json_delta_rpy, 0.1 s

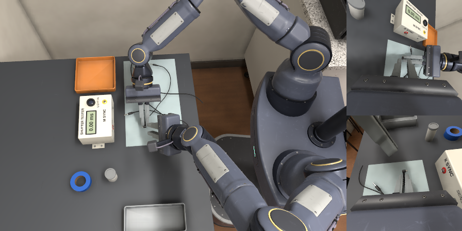R 544 -15 29, -11 71 -69, 99 15 0, 4. L 516 34 90, 57 -40 -72, 14 -82 56, 15. Camera 471 361 919, -2 -42 -91, -100 -7 5

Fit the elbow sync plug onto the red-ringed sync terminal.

{"right": {"position": {"x": 4.3, "y": -0.2, "z": 0.8}, "rotation": {"roll": 3.7, "pitch": 0.4, "yaw": 0.3}, "grip": 0.00}, "left": {"position": {"x": 4.6, "y": -5.2, "z": -5.8}}}
